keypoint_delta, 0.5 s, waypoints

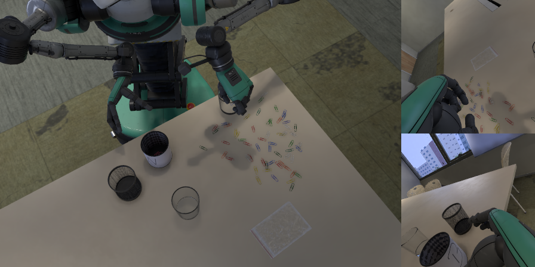R -269 1028 573, 58 43 -69, -77 1 -64, 96, tips 15 -12 123, 21 104 125, 4 107 125, -13 107 122, -28 104 102. L 36 931 548, -1 100 0, -63 -1 78, 8, tips 17 -30 107, 18 -63 108, 7 -43 74, -10 -40 66, -22 -39 60. Camera 1145, -5 89 45, 100 6 0

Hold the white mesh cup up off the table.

done
